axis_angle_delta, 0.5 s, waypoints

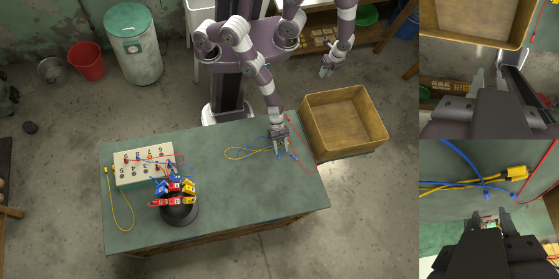R 496 101 61, 71 7 -70, -10 99 0, 44. L 210 374 250, 0 -2 -100, -1 -100 2, 26. Base. Camera 974 -369 1446, -40 9 -91, 20 98 1

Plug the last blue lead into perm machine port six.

right position: -1.2 0.0 -1.6; rotation: 0.10 0.07 -0.99 3.6
left position: -0.1 -0.1 0.0; rotation: 0.58 0.41 0.70 0.5
base: 0.0 0.0 0.0
